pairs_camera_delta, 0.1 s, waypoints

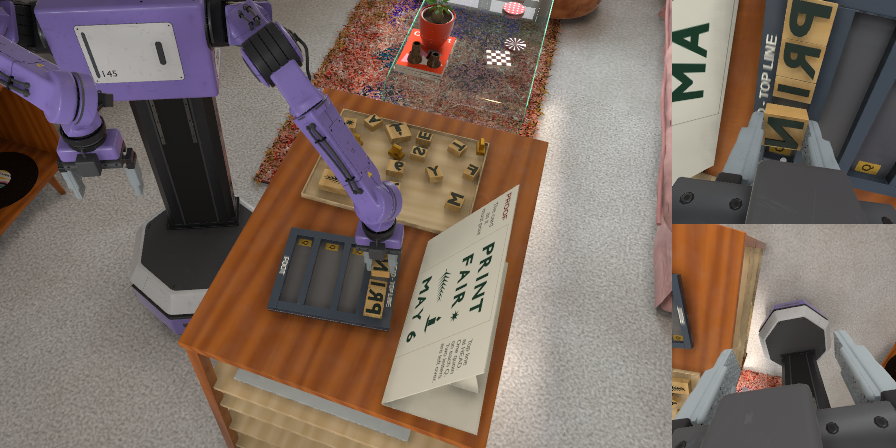R -410 -66 1074, -1 61 79, -100 6 -6, 94. L 100 88 1308, 9 62 78, -98 -10 19, 39. Base. Camera 1156, 1 -61 -79

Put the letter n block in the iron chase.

R: position x=+0 y=+0 z=+0 | L: position x=-1 y=+7 z=+8 grip=-39 | base forward=+0 left=+0 turn_left=+0.0
